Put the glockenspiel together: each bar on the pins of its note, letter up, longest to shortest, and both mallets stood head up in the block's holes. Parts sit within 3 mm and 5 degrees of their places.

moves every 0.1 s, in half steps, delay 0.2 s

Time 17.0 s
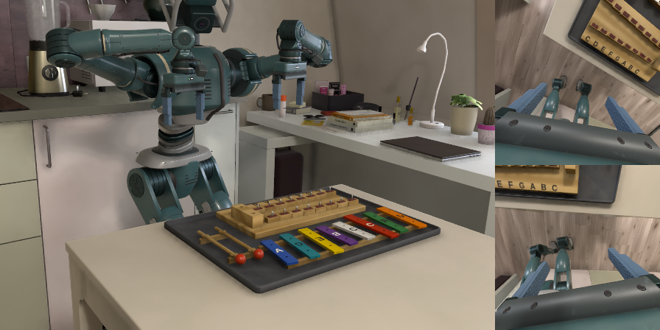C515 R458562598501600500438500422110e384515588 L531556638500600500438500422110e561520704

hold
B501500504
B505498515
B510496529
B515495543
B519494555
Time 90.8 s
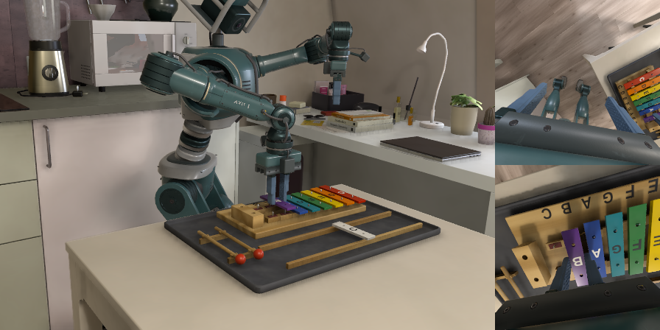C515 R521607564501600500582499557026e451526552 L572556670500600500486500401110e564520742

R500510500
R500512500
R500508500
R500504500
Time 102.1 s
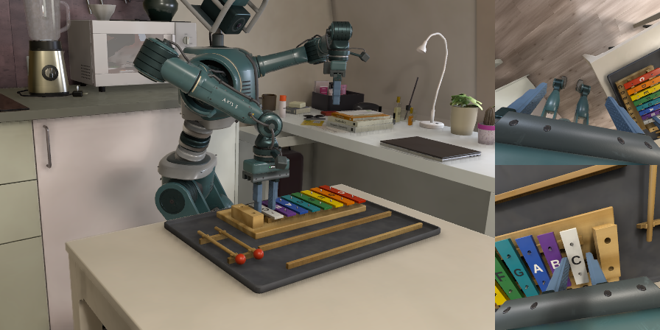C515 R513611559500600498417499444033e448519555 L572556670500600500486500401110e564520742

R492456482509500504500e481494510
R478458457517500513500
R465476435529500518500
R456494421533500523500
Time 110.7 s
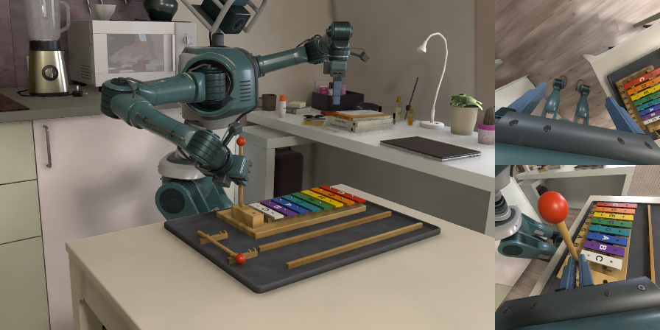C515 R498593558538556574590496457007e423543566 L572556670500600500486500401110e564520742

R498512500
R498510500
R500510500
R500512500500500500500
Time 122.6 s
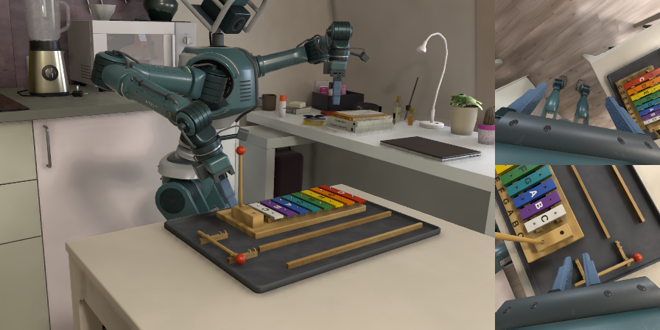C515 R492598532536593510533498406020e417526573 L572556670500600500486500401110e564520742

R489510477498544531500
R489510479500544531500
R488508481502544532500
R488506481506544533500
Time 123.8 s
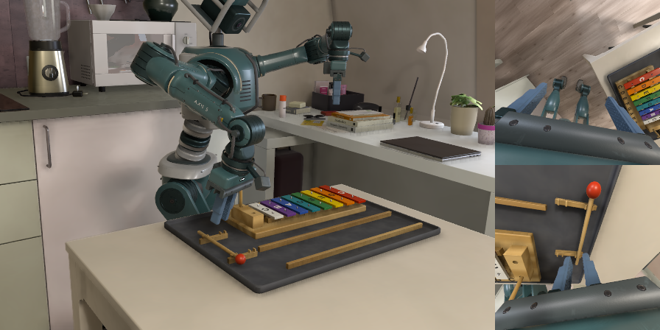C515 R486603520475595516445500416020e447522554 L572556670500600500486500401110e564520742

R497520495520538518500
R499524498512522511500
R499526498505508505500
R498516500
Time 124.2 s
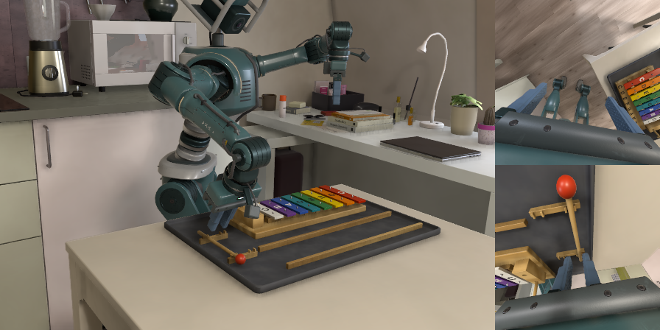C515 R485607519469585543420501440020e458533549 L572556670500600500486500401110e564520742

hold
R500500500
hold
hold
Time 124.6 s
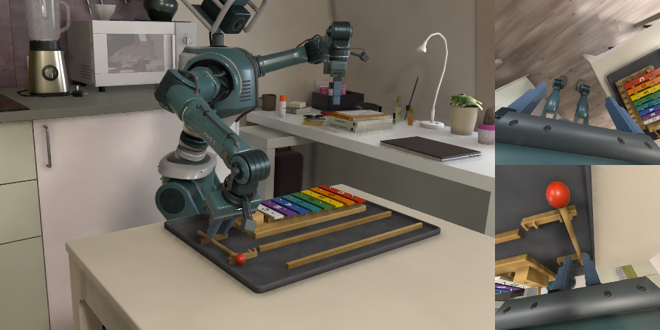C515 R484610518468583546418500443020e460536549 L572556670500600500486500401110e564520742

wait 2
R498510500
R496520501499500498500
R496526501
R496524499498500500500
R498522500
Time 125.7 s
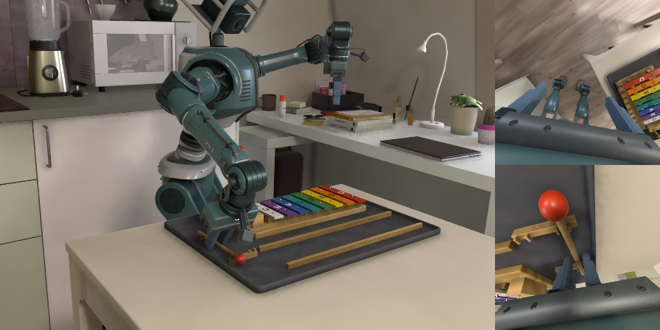C515 R484617518469584545418500443020e461537549 L572556670500600500486500401110e564520742

R500500500500500500480
hold
hold
hold
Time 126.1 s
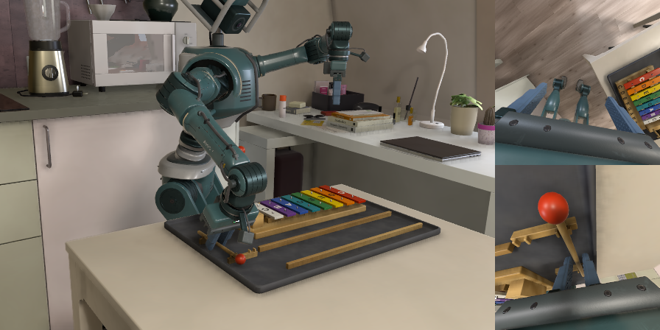C515 R484617518469584545418500443015e461538548 L572556670500600500486500401110e564520742

hold
hold
R500480500500498500500
R504458501497494497500
R511440507488480489500
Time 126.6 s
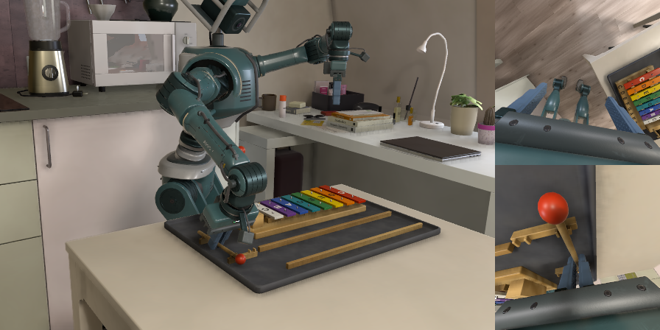C515 R484617518469584545418500443007e461538548 L572556670500600500486500401110e564520742

R519432513478462480500
R526434513475454475500
R527442507476452471500
R527456501479452468500e443464531
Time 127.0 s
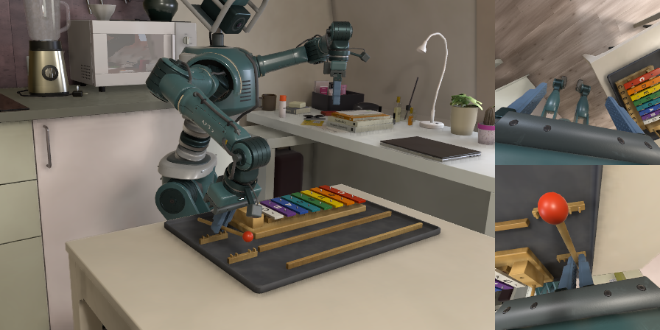C515 R486606520470590532428500431007e453528551 L572556670500600500486500401110e564520742

R525468498482454466500
R528476505484456465500
R531476516487458464500
R529478530491460463500
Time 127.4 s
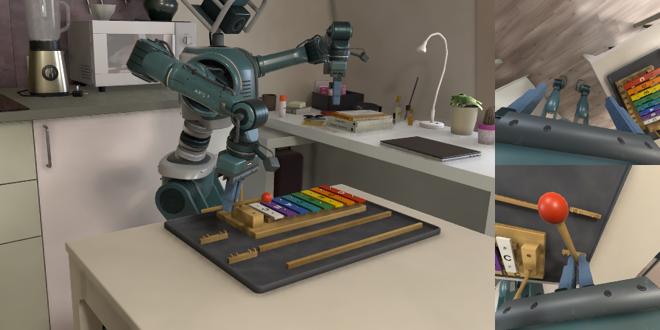C515 R491596520484598508456500410007e442519557 L572556670500600500486500401110e564520742

R525480539493460461500
R520482542496460460500
R516482543498462460500
R510484542502466461500
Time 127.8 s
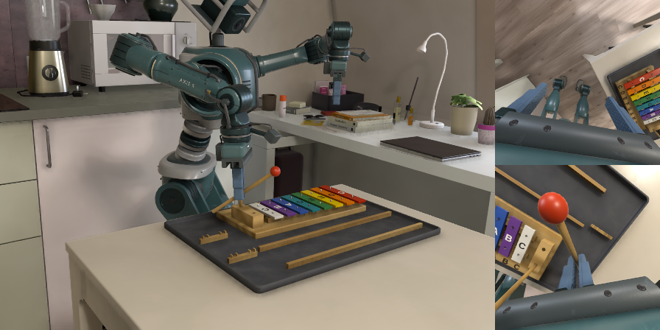C515 R498591526511599498486500401007e430517565 L572556670500600500486500401110e564520742

R509484539504466462500
R507486537505466462500
R506486533509468463500
R505488528512470462500
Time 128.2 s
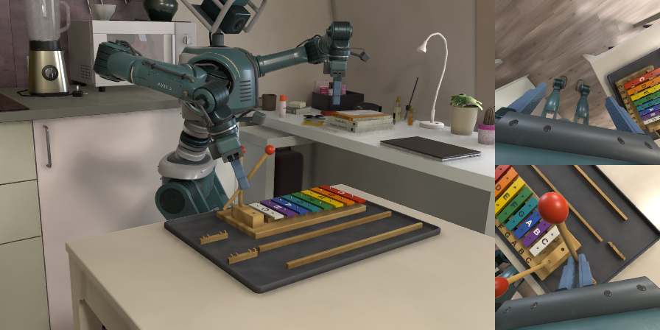C515 R500587535539592504512500401007e418523574 L572556670500600500486500401110e564520742

R506490524512470462500
R507492520513472464500
R508494518515474467500
R514496518516478469500
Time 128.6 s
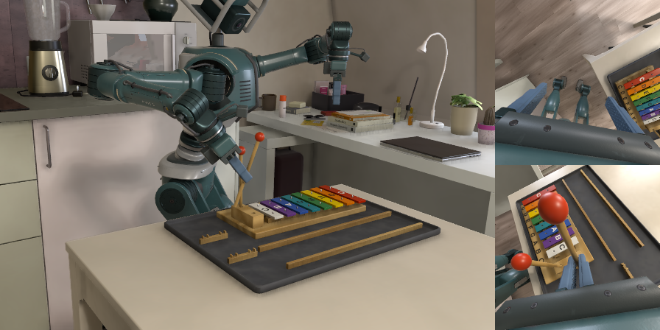C515 R501585540558579520532500405007e412536578 L572556670500600500486500401110e564520742

R521500516515482475500
R521508514508490485500
R516514510503496495500
R507510506
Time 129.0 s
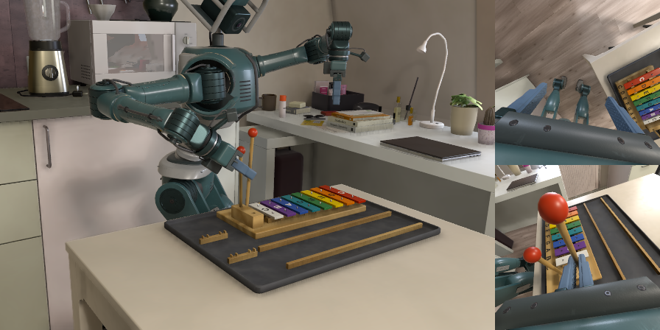C515 R505584545571558540550500413007e413547576 L572556670500600500486500401110e564520742

hold
hold
R500500500
hold
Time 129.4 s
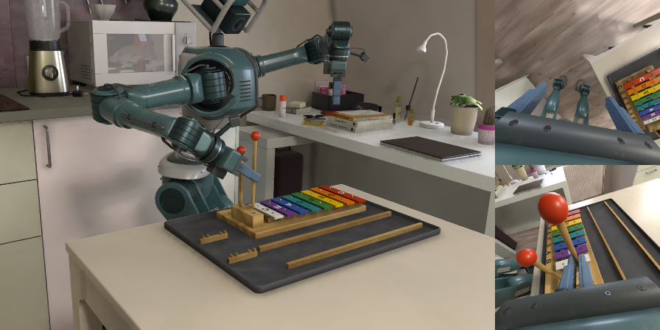C515 R507586546571556543551500414007e414548575 L572556670500600500486500401110e564520742

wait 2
R500502500
R500506498502500500500
R501510496504500501500
R501512496
R500512498
R500510500
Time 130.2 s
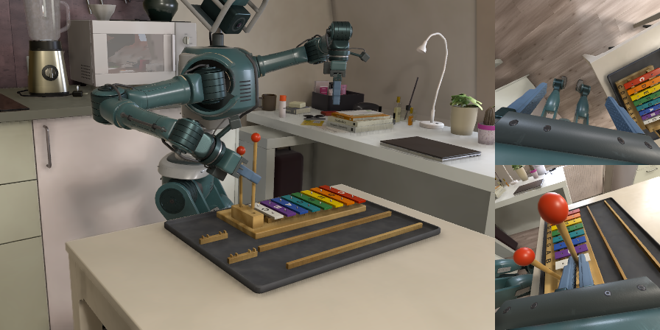C515 R507587546571555543551501414007e414549575 L572556670500600500486500401110e564520742

R500510500
R500510500
R500510500
R500512500
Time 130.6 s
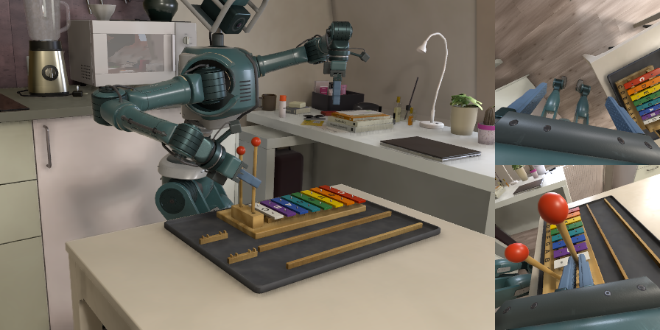C515 R507590546571555544551502414007e415549574 L572556670500600500486500401110e564520742

R500500500500500500500
hold
hold
hold
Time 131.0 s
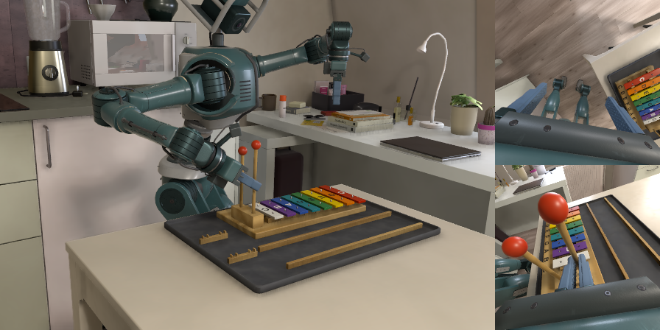C515 R507591546571555544551502414007e415550574 L572556670500600500486500401110e564520742

hold
hold
hold
R500498500
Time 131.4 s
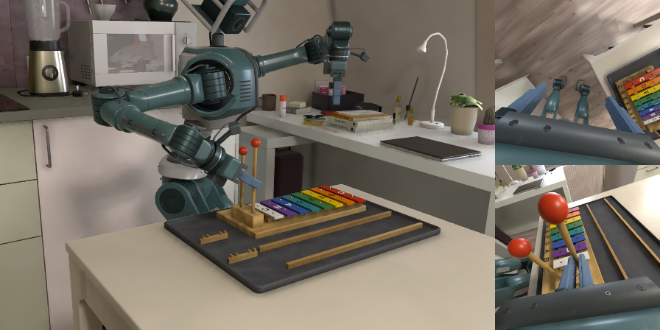C515 R507590546571555543551501414007e415550574 L572556670500600500486500401110e564520742

R500496500
R500496502501500502500
R500496502
R502498500
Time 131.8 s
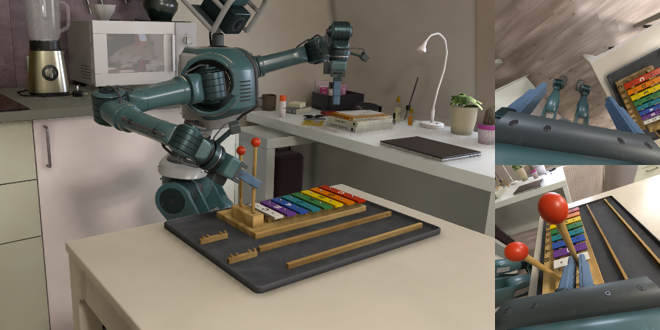C515 R507589546571555544551502414007e415549574 L572556670500600500486500401110e564520742

R502502500
R500506500
R500508500
R500510500
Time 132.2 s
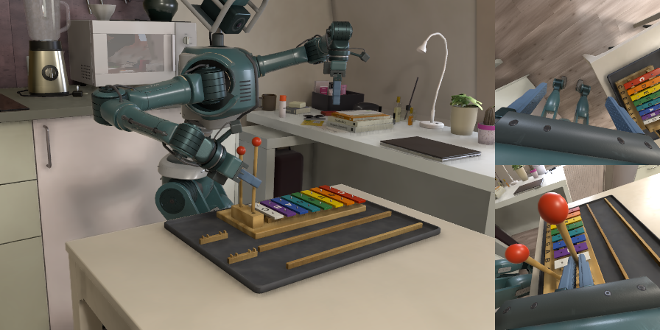C515 R507589546571555544551502414007e415549574 L572556670500600500486500401110e564520742

R500512500
R498512500
R498510500
R500510498
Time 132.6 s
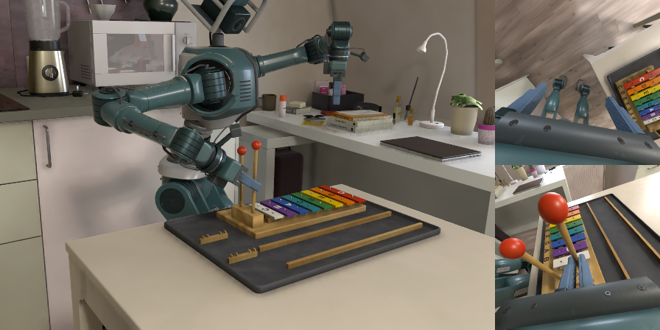C515 R507591546571555544551502414007e415550574 L572556670500600500486500401110e564520742

R500512498
R499512498
R498510500
R498510500
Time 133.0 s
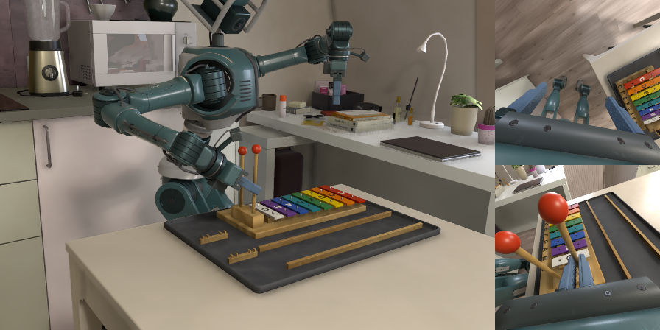C515 R507594546571555544551502414007e415550574 L572556670500600500486500401110e564520742

R498512500
R499512498
R499510498
R499508498
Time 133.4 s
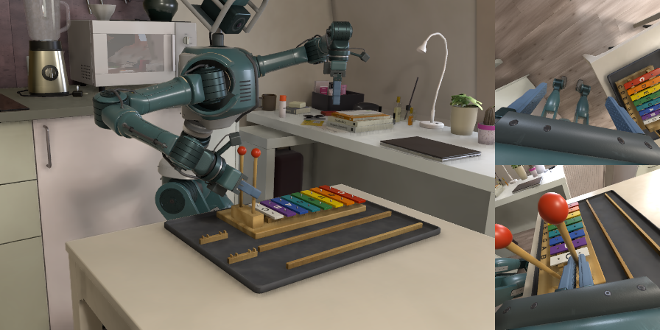C515 R507596546571555544551502414007e416551574 L572556670500600500486500401110e564520742

hold
hold
hold
hold
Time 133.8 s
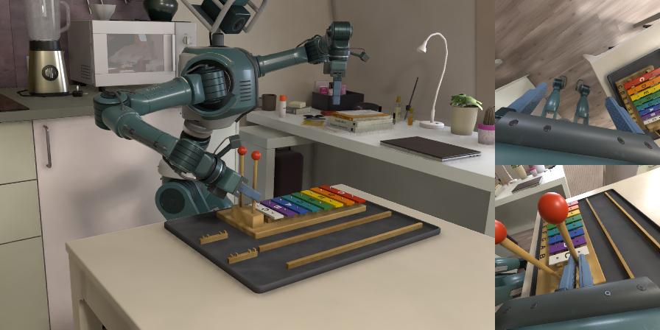C515 R507598546571555544551503414007e416552574 L572556670500600500486500401110e564520742

hold
R498502500500500502509
R500506502
R500504502498500501509
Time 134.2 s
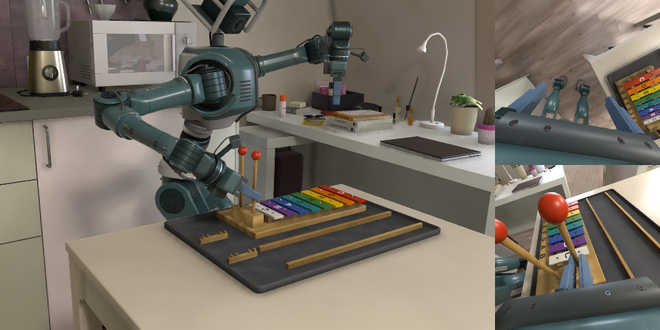C515 R507598546571555544551503414007e416552574 L572556670500600500486500401110e564520742

R500504502500500500514
R500504500
hold
hold
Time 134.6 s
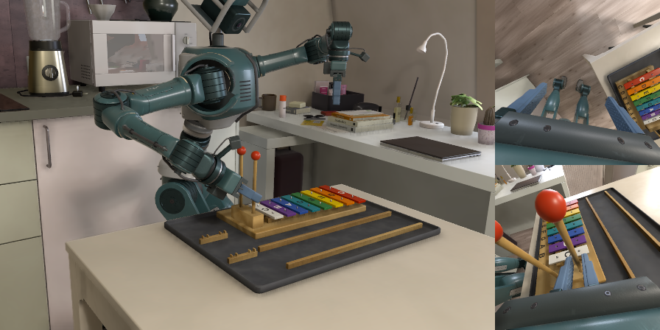C515 R507598546571555544551503414021e416552574 L572556670500600500486500401110e564520742

hold
hold
hold
hold
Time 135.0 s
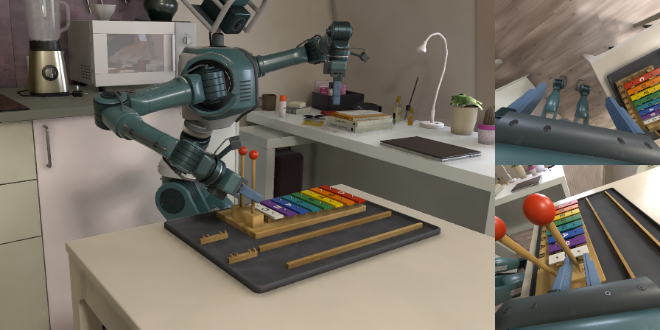C515 R507598546571555544551503414022e416552574 L572556670500600500486500401110e564520742

hold
hold
R499498504492500498500
R498496508488500497479
R497498505490500498500
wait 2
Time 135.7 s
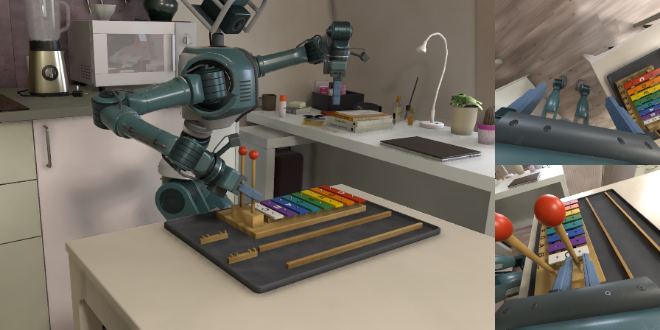C515 R507598547571557541551497414015e414552575 L572556670500600500486500401110e564520742

R500500500
hold
R500500500502500500500
R501498496508500502500
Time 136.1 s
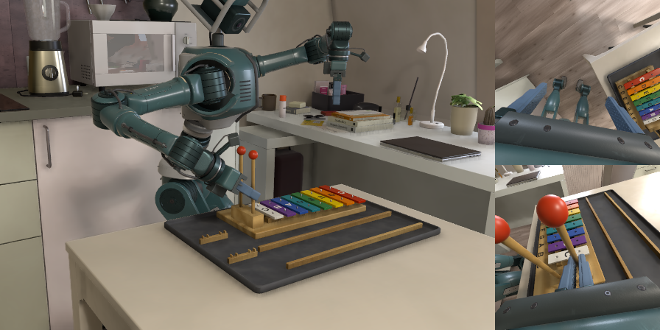C515 R507598547572557540551496414007e414552576 L572556670500600500486500401110e564520742

R501496494512500503500
R501496494508500502500
R499500496
hold
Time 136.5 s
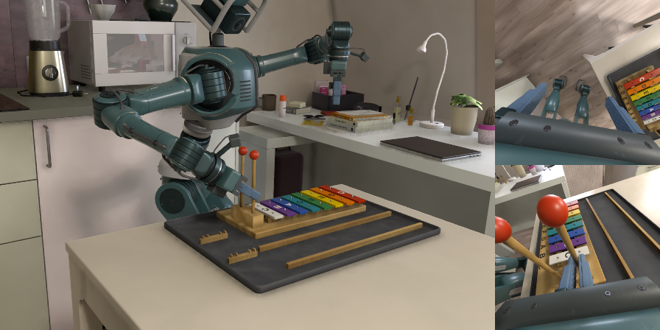C515 R507597546571555544551502414007e415552574 L572556670500600500486500401110e564520742

hold
hold
hold
hold
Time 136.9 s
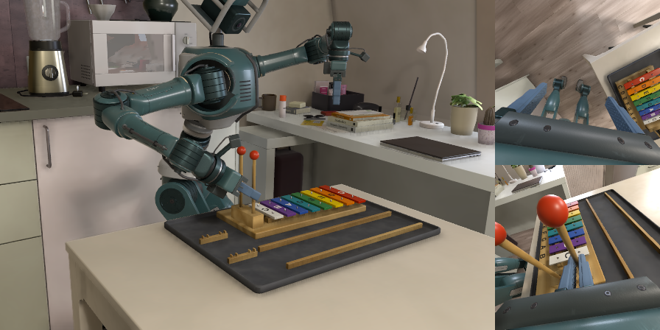C515 R507597546571555544551502414007e416552574 L572556670500600500486500401110e564520742

hold
hold
R500504500500500502509
R500506500
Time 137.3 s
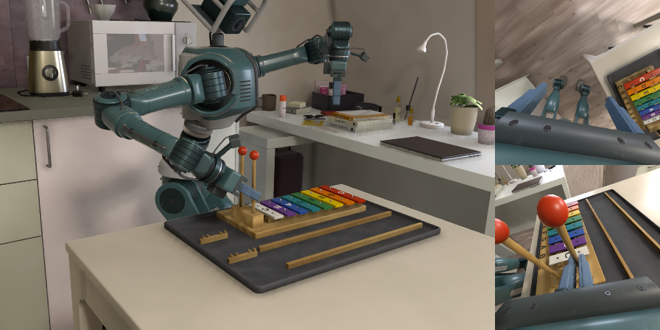C515 R507597546571555544551502414007e416552574 L572556670500600500486500401110e564520742

hold
R500502500500500502514
hold
hold
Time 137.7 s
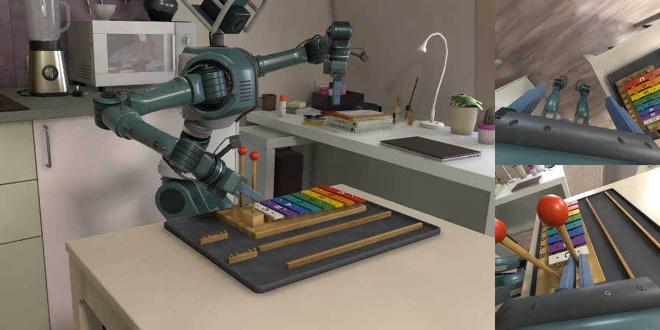C515 R507598546571556544551502414012e416552574 L572556670500600500486500401110e564520742

hold
hold
hold
hold
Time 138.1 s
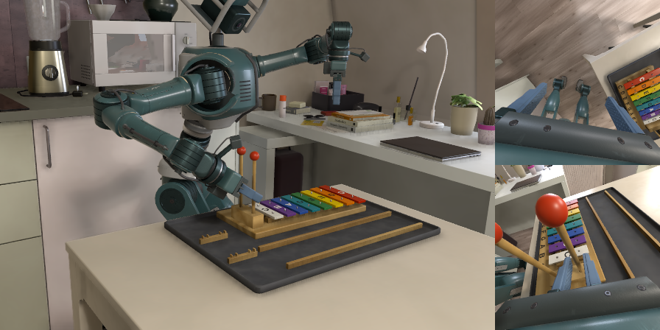C515 R507598546570556544551503414021e416551574 L572556670500600500486500401110e564520742

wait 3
R498500500503500497500
R498498500503500495479
hold
hold
R499500498
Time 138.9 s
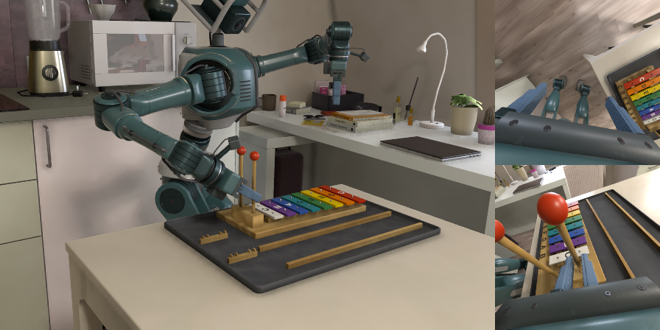C515 R507598546571554545551503414016e416552574 L572556670500600500486500401110e564520742

hold
R500498500500500502500
R500496500497500503500
hold
